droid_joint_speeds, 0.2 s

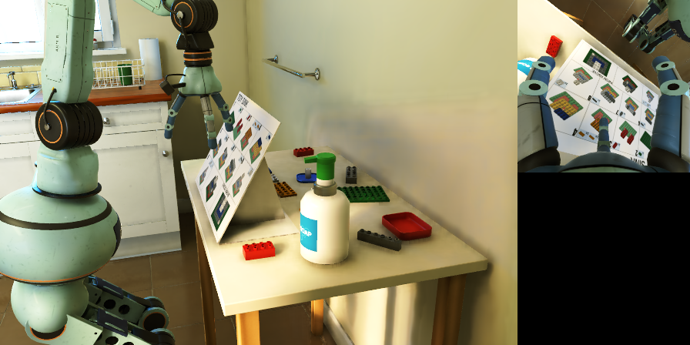R joints 46 -6 115 8 64 -139, 246 -242 234, 0 0 -100, 0 100 0, 142, tips 0 -82 147, 71 41 147, -71 41 147. Torso joints 190. Base. Camera 32 -1241 497, 30 89 -33, 94 -33 -3

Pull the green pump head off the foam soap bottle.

[0.00, 0.00, 0.00, 0.00, 0.00, 0.00, 0.00, 0.000, 0.000, 0.000, 0.000, 0.000, 0.000, 0.000, 0.000, 0.000, 0.000, 0.000, -0.141, 0.00]
